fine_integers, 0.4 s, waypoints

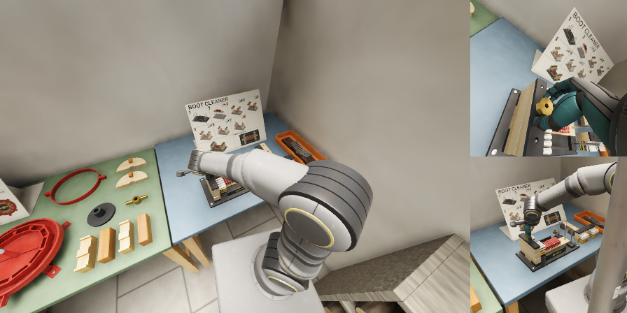R 415 152 139, -2 0 -100, 97 -24 -2, 39, tips 13 14 104, 20 65 106, 6 65 106. Base. Camera 16 140 658, 66 -16 -74, -23 -97 0
41480,15240,13906,-24613,-19313,220,3907,1309,1353,10445,2031,6504,10568,567,6536,10568,0,0,0

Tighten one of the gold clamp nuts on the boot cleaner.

41521,15141,14248,-14763,-27692,-21,3877,1325,1333,10445,2034,6513,10567,569,6530,10572,-12,7,0
